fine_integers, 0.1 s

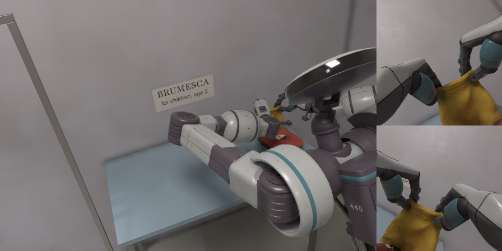R 749 -346 194, 73 21 -65, 67 2 75, 3, tips 23 44 154, 32 68 156, 6 67 156. L 770 -239 190, 68 -33 -66, -66 14 -74, 2, tips 20 -44 153, 27 -66 154, 7 -66 156. Base. Camera -385 609 1030, 80 -30 -53, -42 -90 -13
74904,-34621,19431,16710,18799,9745,296,2273,4393,15370,3209,6761,15597,567,6697,15571,76968,-23875,18973,-15291,20522,-10255,189,1966,-4384,15339,2685,-6609,15447,667,-6617,15587,0,0,0

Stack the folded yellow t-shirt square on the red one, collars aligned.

72921,-34449,19162,16704,18822,9744,0,2599,7941,13864,2830,4255,14451,671,5344,14850,74960,-23686,18704,-15288,20509,-10234,0,2524,-7798,13891,2892,-4438,14454,702,-5244,14874,-10,1,0
